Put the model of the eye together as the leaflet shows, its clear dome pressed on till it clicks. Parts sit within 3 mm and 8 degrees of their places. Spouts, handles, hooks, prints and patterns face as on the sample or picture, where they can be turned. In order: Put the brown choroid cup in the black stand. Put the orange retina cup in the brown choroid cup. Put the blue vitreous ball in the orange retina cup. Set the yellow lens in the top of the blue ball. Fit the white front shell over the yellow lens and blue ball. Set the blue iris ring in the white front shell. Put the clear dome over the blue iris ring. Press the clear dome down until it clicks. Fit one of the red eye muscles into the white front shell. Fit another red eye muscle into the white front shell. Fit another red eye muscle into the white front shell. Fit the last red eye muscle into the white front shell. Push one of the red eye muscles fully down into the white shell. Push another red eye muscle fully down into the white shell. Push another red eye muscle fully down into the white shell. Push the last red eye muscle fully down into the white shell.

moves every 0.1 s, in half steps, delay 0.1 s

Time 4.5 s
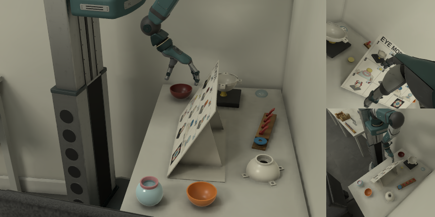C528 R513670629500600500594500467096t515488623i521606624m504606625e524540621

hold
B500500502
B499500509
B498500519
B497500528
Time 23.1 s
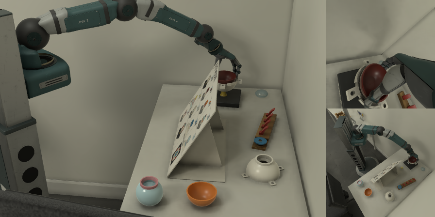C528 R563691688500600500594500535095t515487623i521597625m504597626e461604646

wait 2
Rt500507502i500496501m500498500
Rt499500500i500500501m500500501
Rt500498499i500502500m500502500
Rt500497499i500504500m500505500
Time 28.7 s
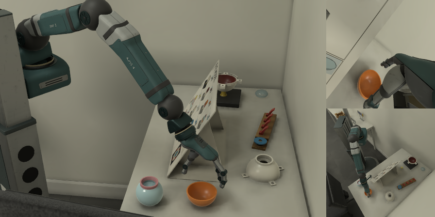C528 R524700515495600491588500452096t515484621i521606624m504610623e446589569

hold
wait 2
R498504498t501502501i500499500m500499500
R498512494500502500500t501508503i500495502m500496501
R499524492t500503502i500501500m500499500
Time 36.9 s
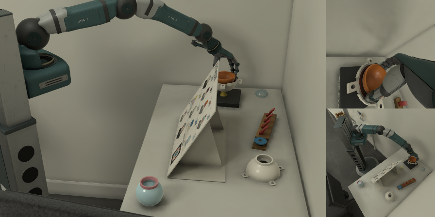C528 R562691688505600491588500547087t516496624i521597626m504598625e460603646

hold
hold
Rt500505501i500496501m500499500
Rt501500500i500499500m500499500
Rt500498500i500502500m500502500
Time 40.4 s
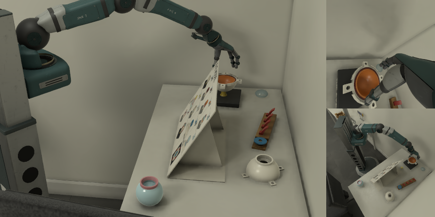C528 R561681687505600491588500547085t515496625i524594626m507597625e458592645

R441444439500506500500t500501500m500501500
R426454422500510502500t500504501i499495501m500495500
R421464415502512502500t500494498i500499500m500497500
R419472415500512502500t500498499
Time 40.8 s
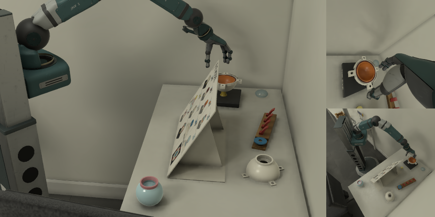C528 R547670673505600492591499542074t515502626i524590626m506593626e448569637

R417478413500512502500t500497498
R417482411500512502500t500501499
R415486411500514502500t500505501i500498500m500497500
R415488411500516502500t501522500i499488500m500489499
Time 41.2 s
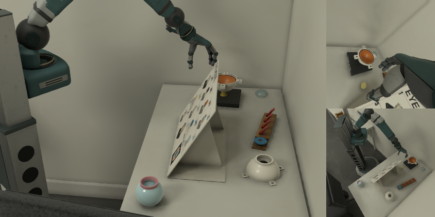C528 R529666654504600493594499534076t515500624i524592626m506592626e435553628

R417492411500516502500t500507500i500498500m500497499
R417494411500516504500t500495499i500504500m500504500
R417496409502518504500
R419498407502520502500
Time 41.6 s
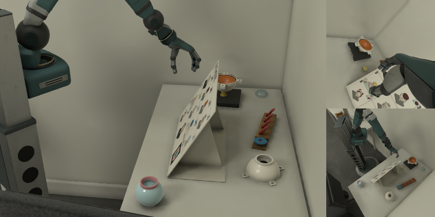C528 R511664636502600493597499522068t515507625i524590626m506589625e423544621

R421500405502522502500
R423502404502524502500
R428504400502528502500
R432508398502530502500
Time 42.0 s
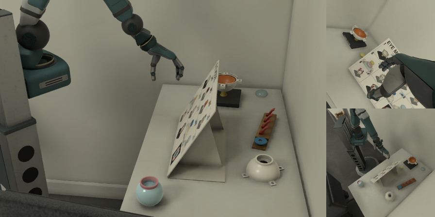C528 R494664617501600495600499505074t515502624i524592626m506591625e412539615

R442512395500530500500
R451514392500532500500
R461516387502534502500
R473518381502536500500
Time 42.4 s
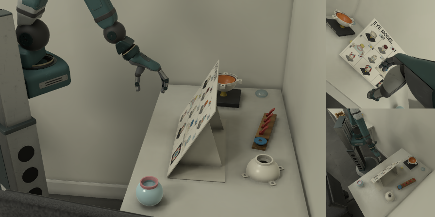C528 R482666596500600496598499482074t515502624i524592626m506591625e409538609

R484522378500534500500
R492526377500532500500
R500526376500532500500
R504526374502530500500
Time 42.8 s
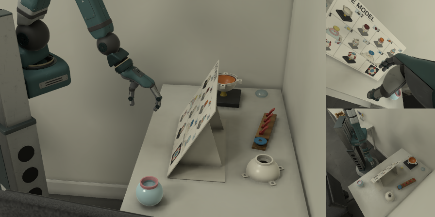C528 R479672569499600498590500455074t515502624i524592626m506591625e414542599

R508528374500526500500
R510530374500524500500
R512532377500524500500
R512534377500522498500
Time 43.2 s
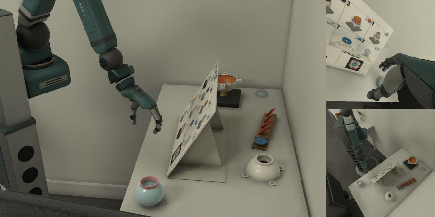C528 R481677547499600500581501441074t515502624i524592626m506591625e421549586

R512538377498520498500
R509542382498518498500
R508546400500514500500
R506548424500510500500
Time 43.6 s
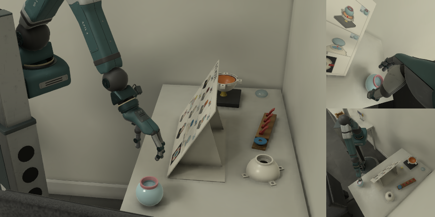C528 R484685523500600500572500430074t515502624i524592626m506591625e426560572

R504536454
R500522480498502498500
hold
hold
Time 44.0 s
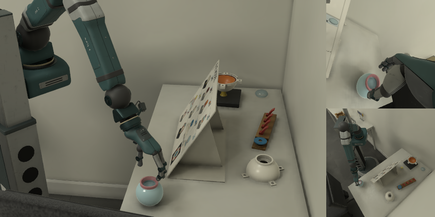C528 R485692515500600500569500428074t515502624i524592626m506591625e428566568

R500500498500500500500
hold
hold
hold
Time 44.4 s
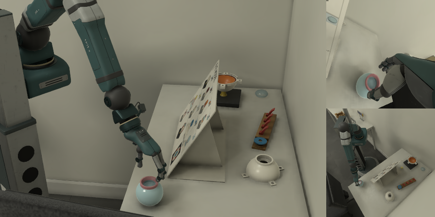C528 R485692515500600500569500428074t515502624i524592626m506591625e428566568

R498504498t500502500m500499500
R498512494t500509500i500498500m500496500
R499522492500502500500t500503500i500500499m500498500
R496530494t500498500i500499500m500501500
R498532496m500501500
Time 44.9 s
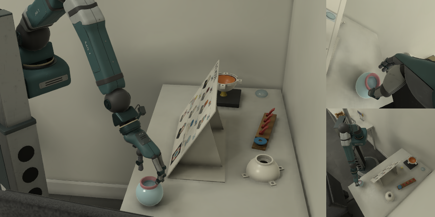C528 R484695513500600500569500427068t515507625i524591625m506589625e429569566

R498528500
R500518500t500499500
R500508500
R500502500
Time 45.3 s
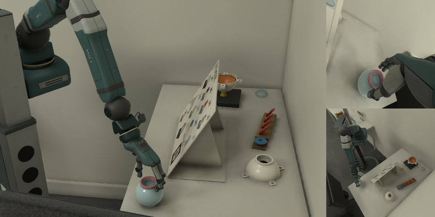C528 R484700513500600500569500427072t515503625i524590626m506590625e431572564

hold
hold
Rt500505500i500496500m500494500
Rt500511500i500490500m500488500
Rt500511500i500490500m500488500
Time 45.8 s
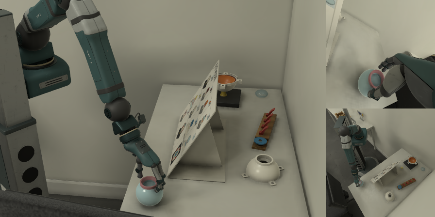C528 R484700513500600500569500427057t515510625i524584626m506582625e431572564

Rt500510500i500490500m500488500
Rt500505500i500489500m500495500
Rt500501500i500500499m500499500
Rt501507499i500501499m500498498
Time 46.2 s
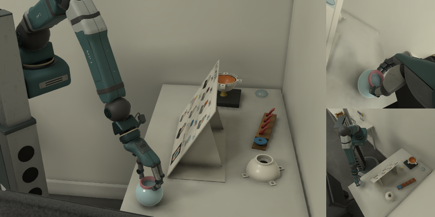C528 R484700513500600500569500427050t515512625i524577626m506577626e431572564

Rt501513498i499498499m500495498
hold
Rt500513498i499493499m500491498
Ri500492499
hold
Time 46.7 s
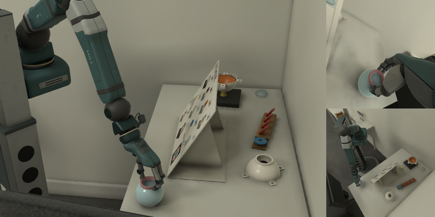C528 R484701513500600500569500427048t515514624i524578625m506577625e431572564

Ri500494500
hold
R500494500
R500488502
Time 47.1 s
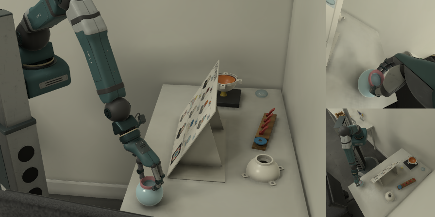C528 R484700513500600500569500427048t515514624i524577625m506577625e431572564

R499468514500498500500
R497448534500496500500
R493436566500492500500
R490434594500488500500
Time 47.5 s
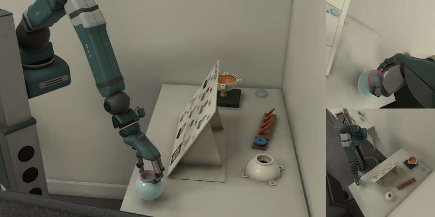C528 R483691521500600500571500429048t515514624i524577626m506577625e428563571

R489438607500484500500
R487444613500484500500
R489448615502482500500
R491448616502480502500
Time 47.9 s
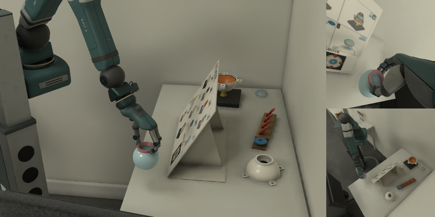C528 R480679544501600499579499439048t515514624i524577626m506577625e421549585

R491448616502478502500
R493448616502478500500
R497448616502476500500
R499448616502474500500
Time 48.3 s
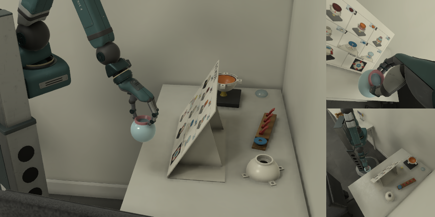C528 R478669565500600499587500450048t515514624i524577626m506577625e411540600

R507448615502472500500
R515450614502470500500
R525452612502470500500
R535452613502470500500
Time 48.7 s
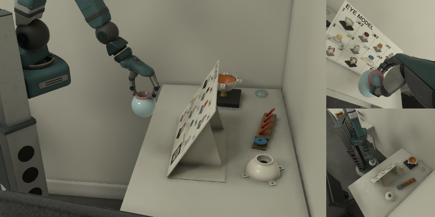C528 R480659588500600499595500470048t515514624i524577626m506577625e400535611

R547454610502470500500
R560458607502470500500
R568464606502472500500
R574470604502474500500
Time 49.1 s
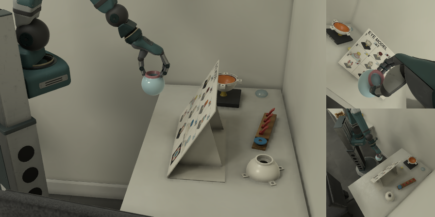C528 R490650610500600499600500491048t515514624i524577626m506577625e399535615

R580474603502476500500
R584478599502478500500
R586484597502480498500t502514498i499494499
R586490597502482498500
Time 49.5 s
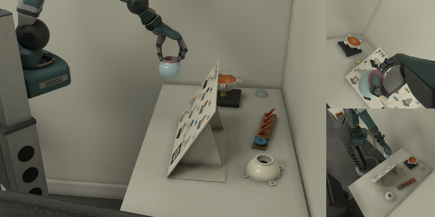C528 R507645630499600500600501508048t515514624i524577626m506577625e411539619

R588494597502484498500
R591498596500484498500
R589504595500486498500
R589508593502488498500
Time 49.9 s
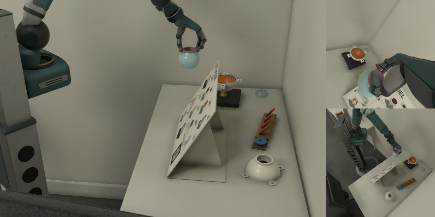C528 R526644649499600499598501520048t516514624i524578625m506577625e427547626

R589514593502488498500
R587522591500488498500t500514498
R585532589500490498500
R581542587502492498500
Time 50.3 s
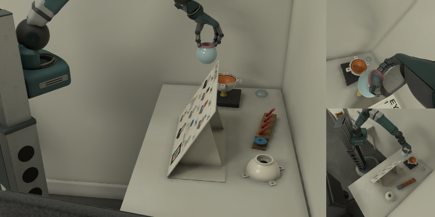C528 R547649671499600500596501530048t516514624i524578625m506577625e443562635

R576558580502492498500
R566572572500492498500
R548580552
R528576532502498498500
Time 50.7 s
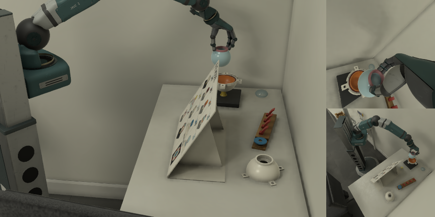C528 R560661684499600499594501534048t516514624i524578625m506577625e455585643

R513554515
R506530504t499514498
hold
R500500500
